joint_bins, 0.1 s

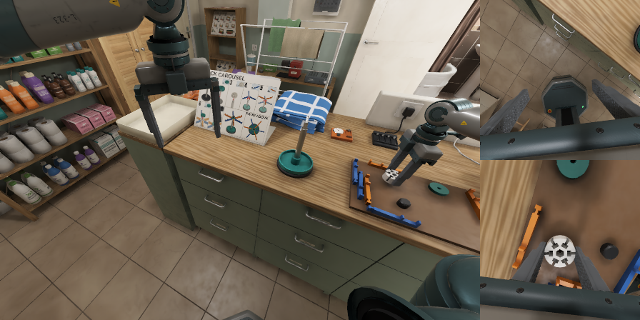R joints 75 96 -79 95 -89 86 -59, 397 -709 45, 0 0 -100, -85 52 0, 57. L joints 113 14 -85 97 -67 97 -95, 522 -17 285, 0 0 -100, 0 -100 0, 128. Torso joints 688. Base. Camera 134 -28 540, 71 -22 -67, -30 -96 0

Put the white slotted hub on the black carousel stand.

133 122 133 131 128 139 135 93 128 128 128 128 128 128 128 255 128 128 128 128
